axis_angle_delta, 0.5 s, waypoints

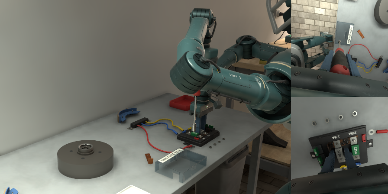R 403 -12 37, 0 0 -100, 3 100 0, 27. L 291 244 311, 0 0 -100, 99 -12 0, 34. Base. Camera -286 1294 652, 57 -76 -31, -80 -60 2

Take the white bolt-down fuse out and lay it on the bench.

right position: 0.0 0.0 0.3; gripper: 1.0
left position: 0.0 0.0 0.0; gripper: 0.0
base: 0.0 0.0 0.0
